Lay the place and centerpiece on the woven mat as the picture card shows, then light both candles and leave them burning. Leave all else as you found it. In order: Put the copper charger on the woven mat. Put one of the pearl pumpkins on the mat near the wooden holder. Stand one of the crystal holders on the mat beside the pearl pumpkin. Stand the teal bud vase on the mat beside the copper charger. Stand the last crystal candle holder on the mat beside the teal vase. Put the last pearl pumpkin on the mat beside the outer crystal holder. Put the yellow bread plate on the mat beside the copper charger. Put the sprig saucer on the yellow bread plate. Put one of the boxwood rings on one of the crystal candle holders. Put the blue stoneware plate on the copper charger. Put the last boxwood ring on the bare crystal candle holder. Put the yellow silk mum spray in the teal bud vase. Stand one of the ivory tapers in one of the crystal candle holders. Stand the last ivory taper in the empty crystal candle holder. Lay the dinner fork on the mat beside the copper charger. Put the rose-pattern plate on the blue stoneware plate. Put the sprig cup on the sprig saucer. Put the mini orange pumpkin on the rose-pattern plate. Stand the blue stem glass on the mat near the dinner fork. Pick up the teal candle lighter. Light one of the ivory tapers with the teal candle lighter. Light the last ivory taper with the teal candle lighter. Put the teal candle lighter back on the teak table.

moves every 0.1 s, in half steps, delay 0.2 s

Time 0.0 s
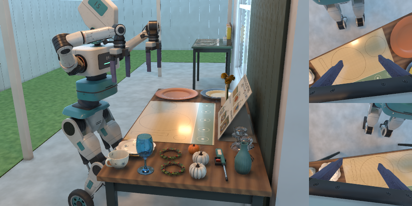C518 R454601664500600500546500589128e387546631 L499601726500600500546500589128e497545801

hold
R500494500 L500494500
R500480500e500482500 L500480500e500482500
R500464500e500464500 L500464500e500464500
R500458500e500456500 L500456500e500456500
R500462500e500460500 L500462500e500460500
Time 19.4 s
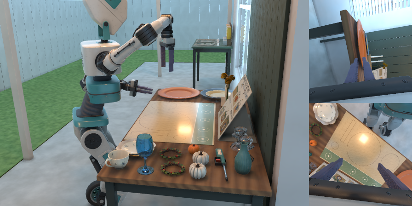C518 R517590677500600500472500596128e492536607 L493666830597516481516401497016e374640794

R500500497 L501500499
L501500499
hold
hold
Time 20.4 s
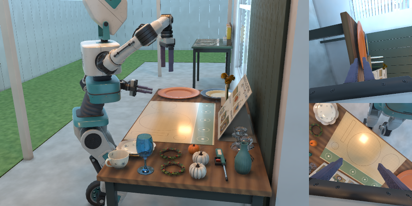C518 R517590677500600500472500596128e492536607 L493666833597516483516401497016e374639794

L502498504
hold
hold
L518504498
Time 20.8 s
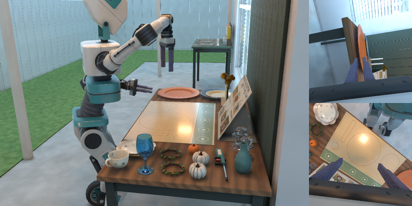C518 R517590677500600500472500596128e492536607 L493665835597516484516401497016e374639795

L537508493
L538510495
L530510495
L524508495
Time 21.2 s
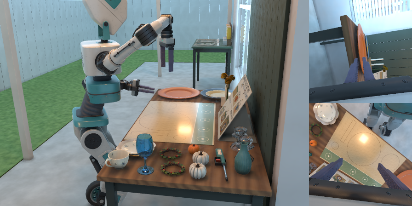C518 R517590677500600500472500596128e492536607 L499667834597516484516401497016e378641796

L523504497
L523504497499498499500
L523504497500498497500
L521502495500500494500
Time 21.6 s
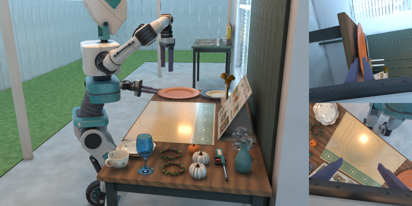C518 R517590677500600500472500596128e492536607 L504667834598515484515401498016e382642797

L517502497498500493484
L511502497500500494500
L508502497500500497500
R500500500
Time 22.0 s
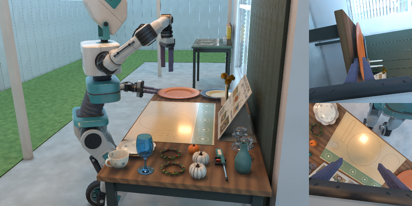C518 R517590677500600500472500596128e492536607 L507667833598511484510401498016e386644795

hold
L499496501
hold
hold
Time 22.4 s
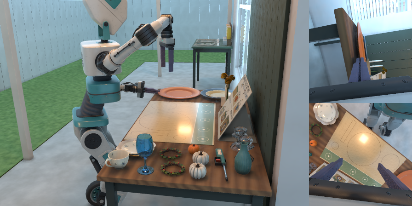C518 R517590677500600500472500596128e492536607 L508668833598511484511401498003e386644795

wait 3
L501498499
hold
L501498499
hold
hold
L500476500498500496500
L500454494498502493500
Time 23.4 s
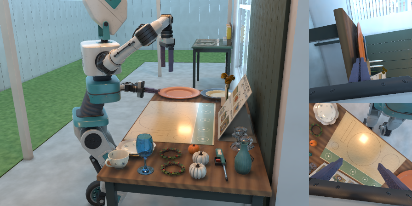C518 R517590677500600500472500596128e492536607 L508667833598511484511401498003e386644795

L497454472498508493500
L490470444500514494500
L484480416498518496500
L481488396498520496500e474506469
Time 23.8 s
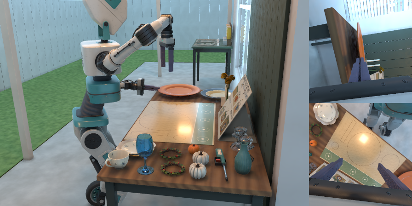C518 R517590677500600500472500596128e492536607 L507660828598509480509400499003e382642796

L480494387500520497500e474508464
L482496386500518497500
L480498384498518496500
L479500386498516496500
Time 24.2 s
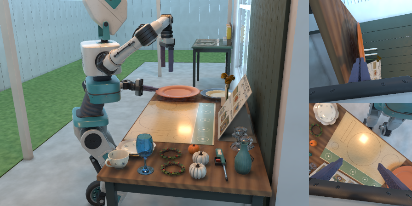C518 R517590677500600500472500596128e492536607 L504658806594509467508400497003e375642790

L479500389499516499500
L480498387499516499500
L480498387497516497500
L480498387497516497500e485502461
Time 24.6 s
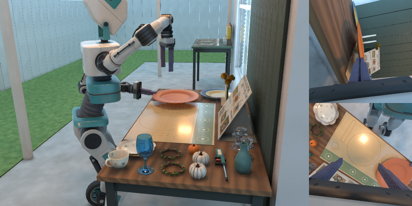C518 R517590677500600500472500596128e492536607 L499658781589509456508400496003e369642783

L479500389497516497500
L479498389498516496500
L478500387500516497500
L479498386499516499500
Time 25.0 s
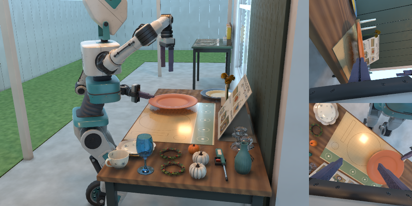C518 R517590677500600500472500596128e492536607 L495659756584508446507400496003e366641776

L478498387497518497500
L478498390497518497500
L481496393499516499500e505508472
L482496400499516499500e508508469
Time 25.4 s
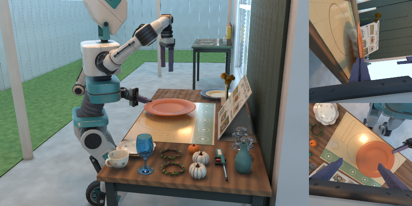C518 R517590677500600500472500596128e492536607 L491659731576508436506400495003e365642772

L484496424497514497500e508506477
L489498451497508497500e505504486
L495500476499504499500
hold
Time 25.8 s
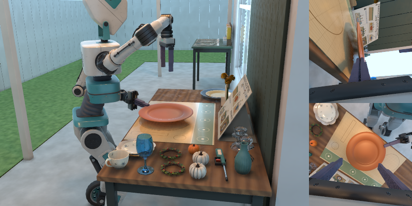C518 R517590676500600500472500596128e492536607 L487658712569508429505400494003e366643768

hold
L500498500
L500500500
L499516501
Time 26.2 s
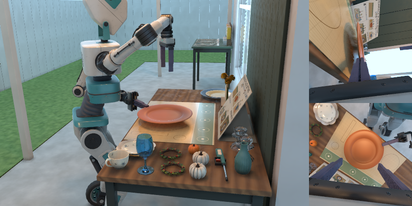C518 R517590677500600500472500596128e492536607 L487658710569508428505400494003e367643768

L499532504500500500500
L499534504501500501500
L497526503503500503513
L499514501
